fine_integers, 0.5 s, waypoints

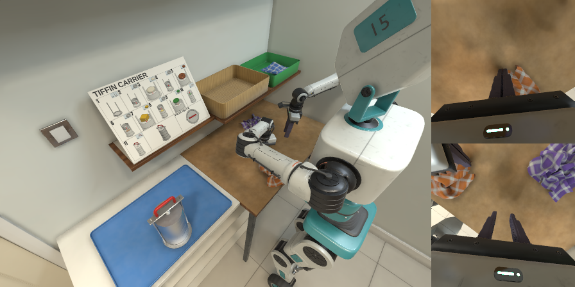R 404 -282 103, 6 4 -100, 58 -82 0, 38. L 439 -82 14, 1 0 -100, -60 -80 0, 3. Base. Camera 30 641 900, 54 -49 -69, -70 -71 -5
40415,-28248,10333,-29745,-9439,-1060,3798,43901,-8200,1355,-29792,9912,-84,252,0,0,0

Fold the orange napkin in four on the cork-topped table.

40436,-28264,10310,-29742,-9437,-1056,3798,43732,-7518,1961,-29940,9531,-3,316,-1,0,0
